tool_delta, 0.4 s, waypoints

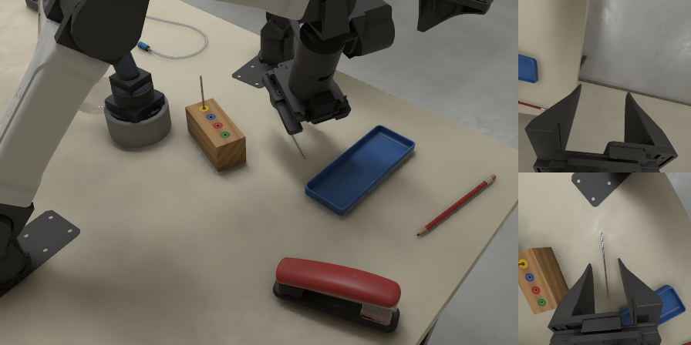R 42 498 683, -9 93 34, 92 -6 39, 44. L 282 427 807, 2 100 2, 60 -3 80, 75. Camera 555, 0 70 72, 100 0 0

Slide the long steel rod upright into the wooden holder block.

R504498499504503507500 L500500500
